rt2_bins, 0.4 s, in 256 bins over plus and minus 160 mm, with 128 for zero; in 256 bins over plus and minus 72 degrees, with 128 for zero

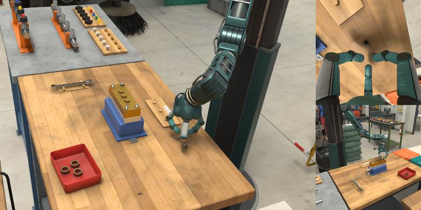R 517 43 37, 0 -1 -100, 4 100 -1, 24, tips 0 -20 136, 18 10 137, -18 10 137. Base. Camera 1417 469 807, -72 -43 -55, -56 82 9

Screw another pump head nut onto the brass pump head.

0 128 141 115 129 129 128 214 128 128 128 128 128 128 128 128 128 128 128 128
